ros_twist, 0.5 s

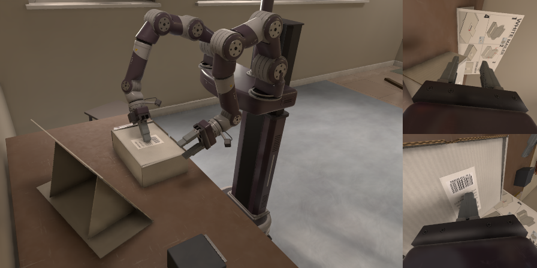R 484 -3 107, -1 62 -79, -4 78 62, 0. L 427 201 155, 93 4 -37, 37 1 93, 50. Base. Camera 858 954 725, -48 -72 -50, -85 53 5

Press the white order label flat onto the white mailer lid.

right_twist: {linear: {x: -0.076, y: -0.004, z: -0.002}, angular: {x: 0.00, y: 0.00, z: 0.00}}
right_gripper: {position: 0.000}
left_twist: {linear: {x: 0.004, y: 0.034, z: 0.010}, angular: {x: 0.00, y: -0.01, z: -0.01}}
left_gripper: {position: 0.050}
cmd_vel: {linear: {x: 0.000, y: 0.000}, angular: {z: 0.000}}
